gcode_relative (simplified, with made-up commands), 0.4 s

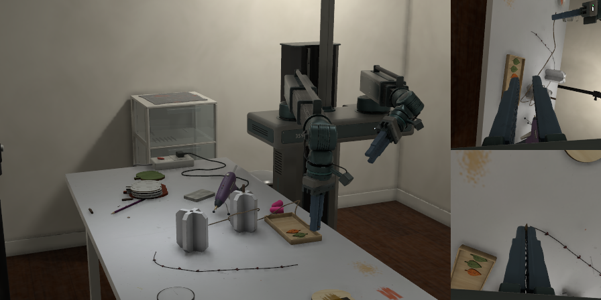R 764 -479 863, -6 -2 -100, 32 -95 0, 1. L 550 -175 965, 28 -77 -57, 20 -53 82, 18. Camera 2071 -1219 1446, -91 34 -25, 35 93 -1

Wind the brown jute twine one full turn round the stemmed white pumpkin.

T1 G91 G1 X31.6 Y-2.4 Z0.1 A1.1 B-3.1 C-7.6 S0.0
